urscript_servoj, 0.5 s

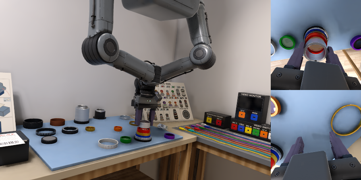R joints -30 -5 -15 98 32 -67 -59, 211 -156 56, 0 0 -100, 63 -77 0, 67. L joints -9 9 -84 92 47 -78 14, 66 -53 92, 0 0 -100, -40 -91 0, 55. Torso joints 762. Base. Camera -604 655 334, 73 -68 -10, -68 -73 9
servoj([-0.5250, -0.0951, -0.2671, 1.7175, 0.5655, -1.1718, -1.0279]) # right
rq_move(74) # right
servoj([-0.1637, 0.1587, -1.4699, 1.5977, 0.8137, -1.3630, 0.2522]) # left
rq_move(106) # left
set_torso([0.762])
set_base([0.000, 0.000, 0.0000])

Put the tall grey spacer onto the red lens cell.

servoj([-0.1753, 0.1512, -1.4469, 1.5825, 0.7947, -1.3472, 0.2497]) # left
rq_move(141) # left
